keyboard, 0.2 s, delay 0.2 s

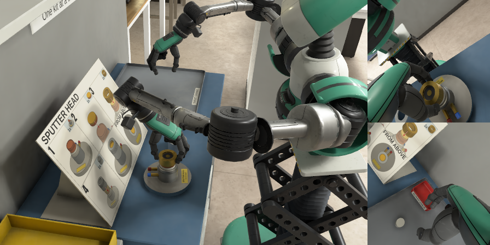R -47 631 1206, 0 100 0, -97 0 -24, 50, tips 15 14 124, 23 79 125, 6 79 125, -10 40 66, -22 39 60. L -23 701 814, 0 100 0, -99 0 10, 44, tips 15 -17 124, 24 -76 125, 6 -76 125, -10 -41 58, -21 -41 53. Base. Camera 1643, 2 58 81, 100 -3 0

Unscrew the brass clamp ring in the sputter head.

L> q5 x15 little 0 -1 -1
